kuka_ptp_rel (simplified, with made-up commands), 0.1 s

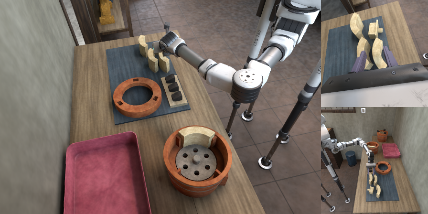R joints -12 86 92 110 72 46 31, 494 -466 134, -38 -64 -67, -86 51 0, 46. Torso joints 594. Base. Camera 1158 250 834, -43 -49 -76, -71 70 -5

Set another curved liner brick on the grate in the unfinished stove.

PTP_REL {A1 0.30, A2 -0.49, A3 0.27, A4 -0.27, A5 0.09, A6 -0.16, A7 0.39}
